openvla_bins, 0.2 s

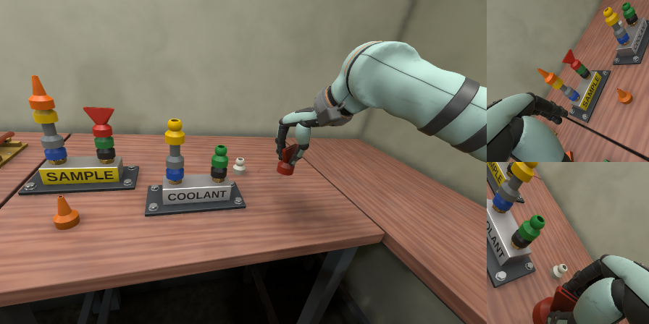R 86 -11 441, -13 85 51, -57 -48 66, 12, tips 14 24 104, 18 48 106, 3 50 106. L -390 -39 181, -13 88 45, -14 44 -89, 81, tips 13 10 103, 18 -89 104, 3 -90 105. Base. Camera 304, 13 -88 -45

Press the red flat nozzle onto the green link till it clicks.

106 113 123 123 152 141 0 128 130 128 128 127 127 128 128 128 128 128 128 128 128 128 255 128 128 128 128 128 128 128 128 128 128 128 128
